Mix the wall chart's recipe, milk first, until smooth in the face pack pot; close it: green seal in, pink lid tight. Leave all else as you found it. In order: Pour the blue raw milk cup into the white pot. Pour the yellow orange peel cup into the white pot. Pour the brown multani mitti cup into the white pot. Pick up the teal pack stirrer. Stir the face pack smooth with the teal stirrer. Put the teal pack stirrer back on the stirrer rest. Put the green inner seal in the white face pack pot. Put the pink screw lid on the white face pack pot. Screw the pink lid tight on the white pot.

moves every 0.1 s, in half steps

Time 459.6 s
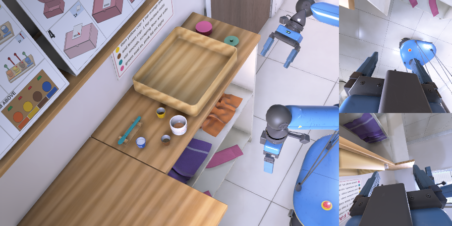C553 R570861579444557440573500432094e677829584 L555864472500600500543500590094e629829490

hold
B502502501
B506506503
B512512506
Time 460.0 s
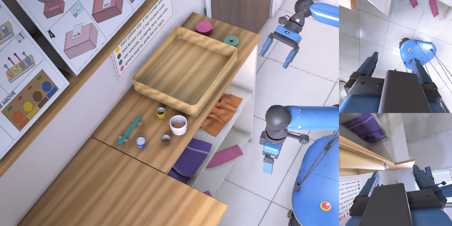C553 R568860577444556439574500433094e675829583 L553864470500600500542500591094e627829490

B518518510
B523524513
B528529515
B532533516
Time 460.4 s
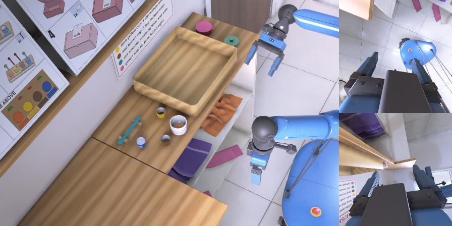C553 R551861568447556437577500436094e660829578 L541864460500600500539500592094e616829483

B535537518
B536539520
B538540521
B539541521
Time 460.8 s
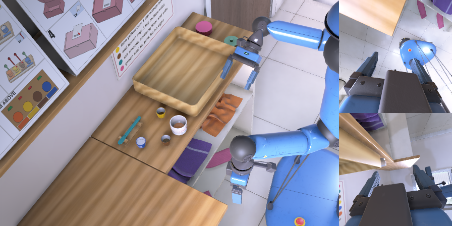C553 R527861552451557434580500440094e635829569 L523864444500600500533500594094e597829472

B539541521
B537539521
B535537519
B532534517
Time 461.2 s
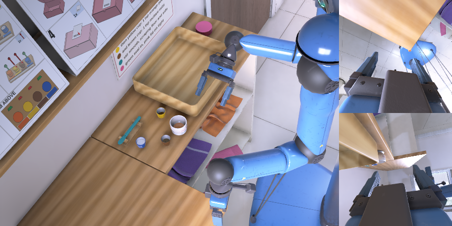C553 R506861536455557431583500445094e611829559 L508864428500600500528500596094e579829459

B529529515
B524524513
B519520511
B513514507
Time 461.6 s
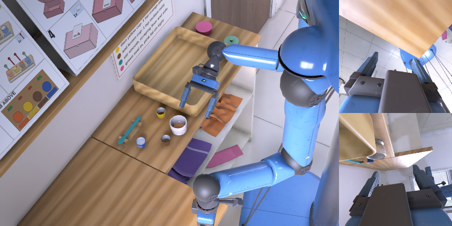C553 R490861523458557429586500449094e595829551 L497864416500600500524500597094e567829450

B507507504
hold
hold
hold
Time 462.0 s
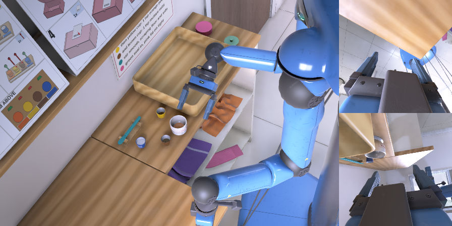C553 R489861522458557429586500449094e592829549 L497864415500600500523500597094e565829448

hold
hold
hold
hold
